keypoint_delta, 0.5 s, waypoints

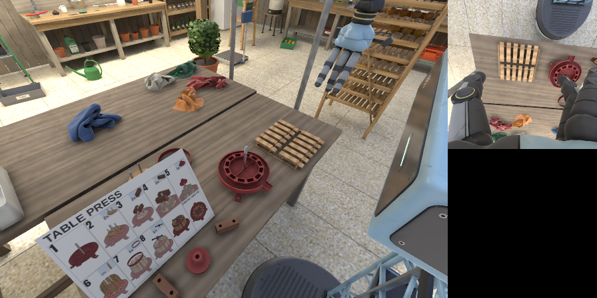R 424 329 725, 0 100 0, -64 0 -76, 152, tips 0 -89 176, 30 124 158, 0 86 179, -30 124 158. Camera 744, 1 70 72, 100 -2 0

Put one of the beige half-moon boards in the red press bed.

R370490471465501481536499515t500517500i500501499m500479499r500501499
